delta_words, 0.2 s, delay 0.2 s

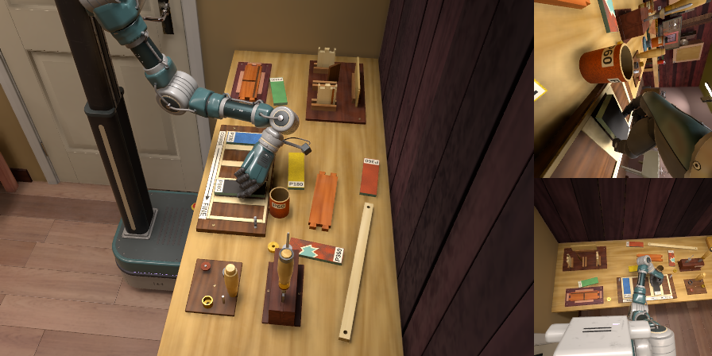R -68 1054 934, -60 79 8, -11 1 -99, 26, tips 12 18 124, 16 75 125, 6 45 63, -10 43 56, -22 42 51. Base. Camera 1094, 0 74 68, 100 0 0

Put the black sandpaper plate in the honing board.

R down 5 close 14t501520495i502479495m500500500r500500500l500500500
